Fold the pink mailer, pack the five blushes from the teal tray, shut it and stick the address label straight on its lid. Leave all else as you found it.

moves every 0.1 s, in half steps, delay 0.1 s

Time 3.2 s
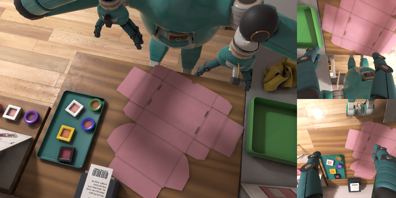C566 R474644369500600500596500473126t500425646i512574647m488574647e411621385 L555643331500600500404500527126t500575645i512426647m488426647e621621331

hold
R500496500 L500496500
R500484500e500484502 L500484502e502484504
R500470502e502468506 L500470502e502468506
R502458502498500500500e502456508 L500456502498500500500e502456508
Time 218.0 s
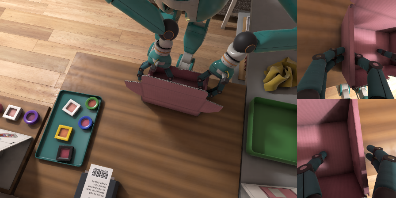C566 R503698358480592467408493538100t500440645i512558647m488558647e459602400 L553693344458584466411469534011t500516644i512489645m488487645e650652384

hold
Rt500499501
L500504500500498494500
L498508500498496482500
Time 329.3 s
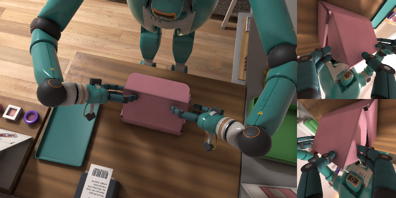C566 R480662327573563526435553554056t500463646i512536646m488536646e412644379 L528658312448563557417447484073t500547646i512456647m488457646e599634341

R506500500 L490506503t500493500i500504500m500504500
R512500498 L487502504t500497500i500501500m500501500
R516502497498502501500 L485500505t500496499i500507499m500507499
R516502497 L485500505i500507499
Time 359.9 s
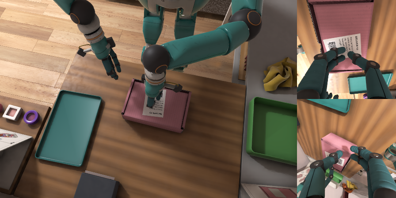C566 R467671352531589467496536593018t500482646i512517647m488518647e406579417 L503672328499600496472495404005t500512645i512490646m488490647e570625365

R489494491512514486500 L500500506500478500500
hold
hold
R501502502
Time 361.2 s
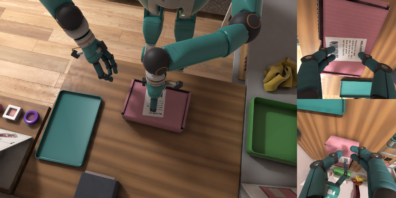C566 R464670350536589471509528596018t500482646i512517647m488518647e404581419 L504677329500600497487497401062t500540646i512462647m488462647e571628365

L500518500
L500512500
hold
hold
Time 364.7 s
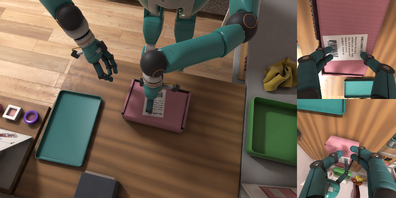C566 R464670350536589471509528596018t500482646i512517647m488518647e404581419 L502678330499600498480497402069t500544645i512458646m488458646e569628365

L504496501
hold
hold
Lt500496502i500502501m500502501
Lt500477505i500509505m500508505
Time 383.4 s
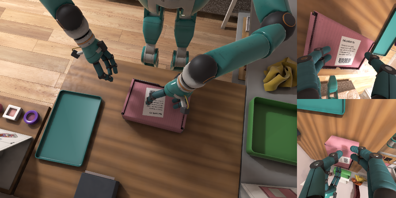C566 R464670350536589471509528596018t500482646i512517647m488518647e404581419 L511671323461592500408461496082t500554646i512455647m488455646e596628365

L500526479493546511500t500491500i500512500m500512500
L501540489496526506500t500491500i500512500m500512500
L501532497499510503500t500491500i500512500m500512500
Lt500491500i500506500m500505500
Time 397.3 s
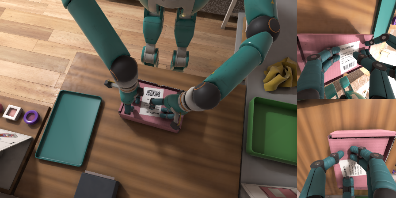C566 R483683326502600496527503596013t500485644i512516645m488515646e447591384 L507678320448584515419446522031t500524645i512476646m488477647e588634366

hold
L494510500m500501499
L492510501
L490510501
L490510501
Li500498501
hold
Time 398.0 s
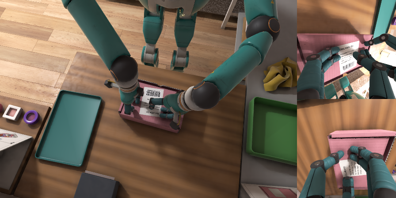C566 R483683326501600496527503596013t500485644i512516645m488515646e447591384 L506677320448584515418446521031t500524645i512475647m488478646e587633366

L492512501i500500501
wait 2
L490512501i500501502
L488512502
Li500502502
L486512502
hold
Li500503501
hold
Li500504500
hold
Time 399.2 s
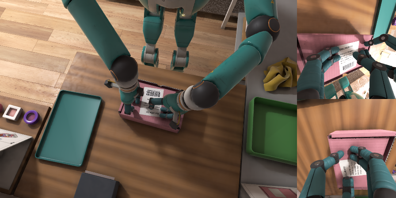C566 R483683326501600496527503596013t500485644i512516645m488515646e447591384 L506677320449585514418447521031t500524645i512475647m488478646e587633365

L486512502i500505500
L484510503
Li500506500
L486510502
Li500507500
Li500508500
L486510502
L486508502i500509500
L484506503
Li500510499
Li500511499
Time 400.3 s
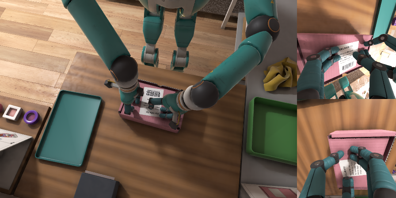C566 R483683326501600496527503596013t500485644i512516645m488515646e447591384 L506677320449585514418447521032t500524645i512473648m488478646e587633365

R499516498 Li500512498
Li500513498
hold
Li500514497
L485504505
Li500514497
R499516498 Li500515497
hold
Li500516496
hold
L485502505i500517495
hold
L483500505i500518495
hold
L485500505i500519494
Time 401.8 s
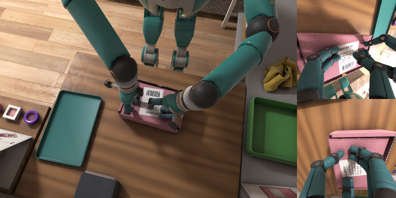C566 R483683326501600496527503596013t500485644i512516645m488515646e447591384 L506677319449585514418447521031t500524645i512474647m488478646e587633365

Li500497501
Li500488503
hold
L501504497i500492502
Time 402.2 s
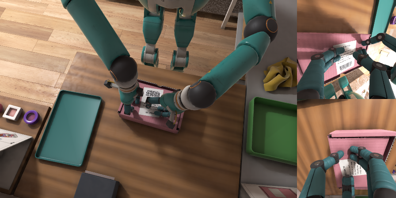C566 R483683326502600496527503596013t500485644i512516645m488515646e447591384 L504677320448584516419446522026t500524645i512485645m488478646e586633365

hold
L501504497
hold
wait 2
R498494501t500498501i500501501 L497504499498500492500
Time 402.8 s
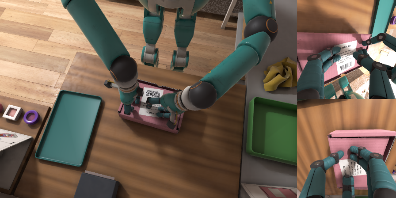C566 R483683326502600496527503596013t500485644i512516645m488515646e447591384 L504677320448584516419446522030t500524645i512477647m488478646e586633365

R492472507499498496500t500495501i500503501m500504500 L496504499493500483500
R472450524491496490500t500493501i500506501m500506501 L492502501490500482500
R452444547484492484500t500493501i500506501m500507501 L490504503490500482500
R440446561481490481500 L491506505490500482500
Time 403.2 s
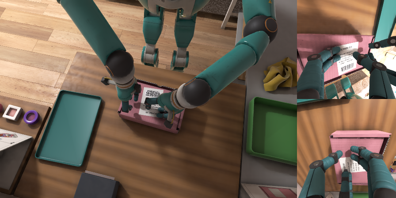C566 R481677328505600494525505597021t500480645i512519646m488518646e441586388 L504678320455589512414454524030t500524645i512477647m488478646e584631365

R439450564481490481500t500498500i500502500 L493506504491500484500
R440452563481490481500m500501500 L498508501494500489500
R446458559481490481500 L500510500
R466474538489494487500
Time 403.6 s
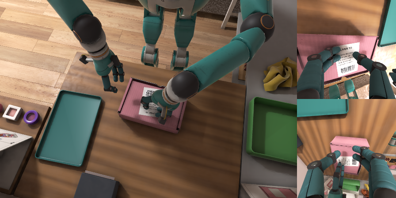C566 R468666341520596480520516597029t500476646i512522647m488523647e417576406 L502678320465594506410465526030t500524645i512478647m488478646e581628364

R487492513
Lm500499501
Li500498501m500498501
Li500497501
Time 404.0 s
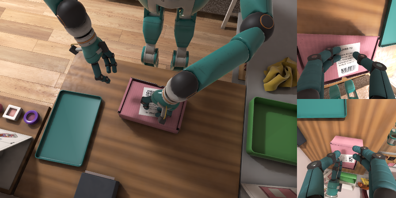C566 R464662346526594476518520596029t500476646i512523647m488523647e409576415 L502679320466594506410466526029t500524645i512479646m488479646e580628364

hold
L494508500i500496501m500497501
L484508501m500496501
L474510504
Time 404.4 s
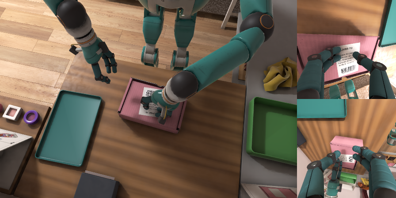C566 R464662346526594476518520596029t500476646i512523647m488523647e409576415 L502679320466594506410466526029t500524645i512478646m488478646e580628364

L470510505i500497501
L471512507m500497502
L471510507
L470510505
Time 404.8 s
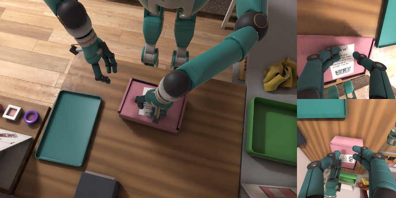C566 R464662346526594476518520596029t500476646i512523647m488523647e409576415 L497679321466594506410466526030t500524645i512477646m488477646e575628365

L468510506
L471510507
L472510511
L480510517i500498501
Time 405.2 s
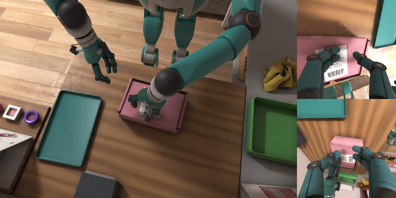C566 R464662346526594476518520596029t500476646i512523647m488523647e409576414 L491678322466594506410466526031t500524645i512476646m488477647e570627365

L491510524
L500510527
L503510530
L507508529
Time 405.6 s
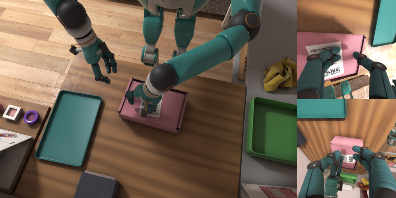C566 R464663346526594476518520596029t500476646i512523647m488523647e409576415 L489679326466594505410466526030t500524645i512477646m488478647e571628365

L512508524i500498501
L518510515m500496501
L525510505i500498501m500495501
L529508499i500497502
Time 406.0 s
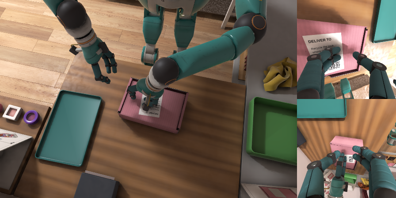C566 R464662346526594476518520596029t500476646i512523647m488523647e409576415 L491679331466594505410466526029t500524645i512478646m488479647e576629365

L532508496
L530510495m500493502
L530510495i500495502
L530510495i500493501
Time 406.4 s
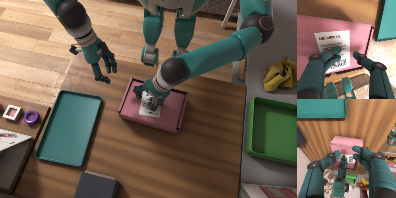C566 R464662346526594476518520596029t500476646i512523647m488523647e409576415 L497679330466594506410466526028t500524645i512480647m488479646e582630365

L532510494m500492502
L529510499i500492501
L524510509i500492502m500491502
L519510519
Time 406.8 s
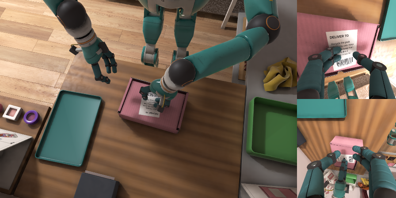C566 R464662346526594476518520596029t500476646i512523647m488523647e409576415 L502679330466594506410465526028t500524645i512479646m488479646e587630365

L512510525i500492502m500490502
L509510527
L507512529
L500512527
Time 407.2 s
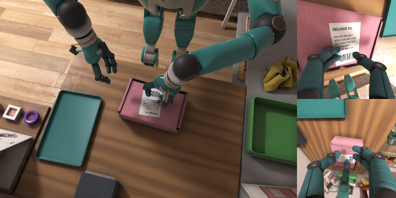C566 R464662346526594476518520596029t500476646i512523647m488523647e409576415 L504679334466594505410466526031t500524645i512477647m488476646e591631365

L490510522
L480510517i500495501m500494502
L473510513
L471510509i500498501m500497502
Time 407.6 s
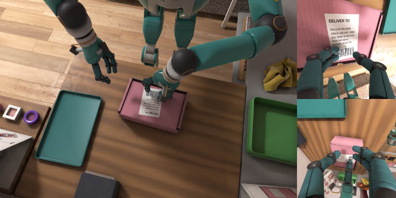C566 R464662346526594476518520596029t500476646i512523647m488523647e409576414 L503679338466594505410466526034t500524645i512474647m488473647e591631365

L471510507m500499501
L471510507i500501500m500500501
L470510505m500500501
L468508506i500502500m500501501
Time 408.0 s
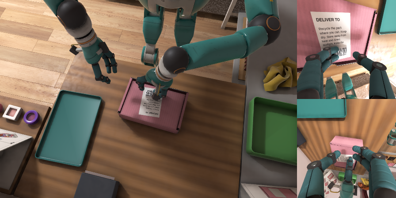C566 R464662346526594476518520596029t500476646i512523647m488523647e409576414 L498679339467594506409467526034t500524645i512473647m488473647e586631365

L470508505i500502500m500501501
L477506505i500502500
L487506504i500502500
L494506502m500499500
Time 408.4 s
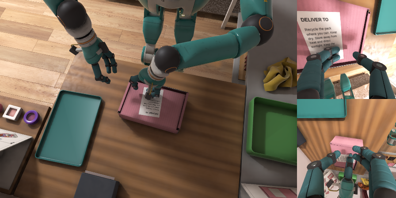C566 R464662346526594476518520596029t500476646i512523647m488523647e409576415 L492679340467594506409467526031t500524645i512476647m488476647e581631365

Lm500499500
hold
L502488499500498500500t500508500i500491499m500490500
L510458499500496500500t500517500i500480499m500479499
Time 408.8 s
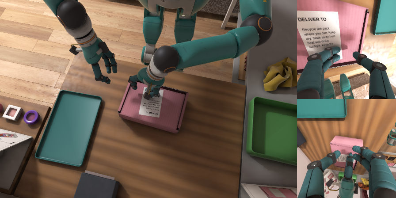C566 R464662346526594476518520596029t500476646i512523647m488523647e409576415 L492679340467594506409466526031t500525645i512477647m488476647e581631365

L532440494500486500500t500518500i500480499m500480499
L565446492501474496500i500488500m500488500
L587458489500464494500m500496500
L592460487500462494500
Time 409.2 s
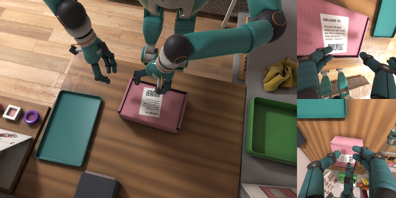C566 R464662346526594476518520596029t500476646i512523647m488523647e409576415 L501668339468595501406468513069t500543645i512458646m488456647e588626364

L592462487500462494500m500501500
L592462487501462491500
L592460487501462491500
L592460487499462492500
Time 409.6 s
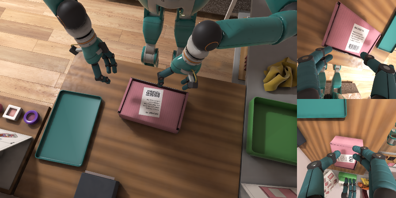C566 R464662346526594476518520596029t500476646i512523647m488523647e409576415 L522660336474596492405473486070t500544645i512457646m488457647e604620366

L572470489500470494500
L534488495501486497500
hold
hold
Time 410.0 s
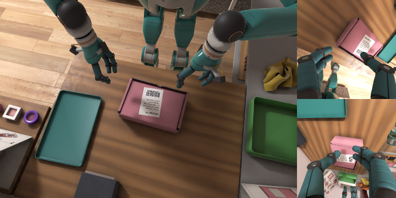C566 R464662346526594476518520596029t500476646i512523647m488523647e409576415 L534655335478597488408476469070t500544645i512457646m488457647e614615369

hold
L500500500
hold
L498498501
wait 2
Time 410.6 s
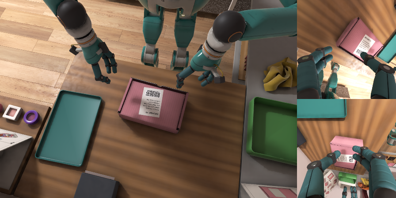C566 R464662346526594476518520596029t500476646i512523647m488523647e409576415 L534654334479597488408476470070t500544645i512457646m488457647e614615368

hold
hold
hold
hold
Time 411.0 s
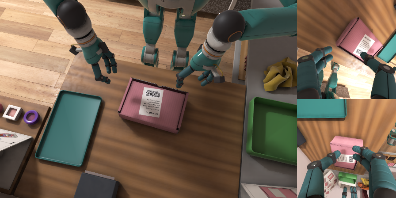C566 R464662346526594476518520596029t500476646i512523647m488523647e409576415 L533654335479597488408476470070t500544645i512457646m488457647e614615368

hold
hold
hold
